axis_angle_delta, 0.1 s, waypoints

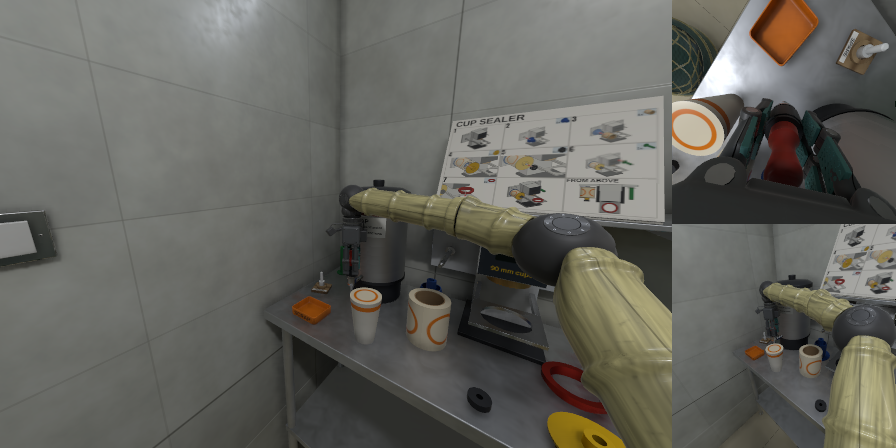R 853 75 170, 0 0 -100, 100 -4 0, 40. Base. Camera 143 15 477, 96 16 -22, 16 -99 0

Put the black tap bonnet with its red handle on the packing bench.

position: 0.0 0.0 0.3; rotation: 0.00 0.00 1.00 36.6; gripper: 3.3
base: 0.1 0.0 0.0
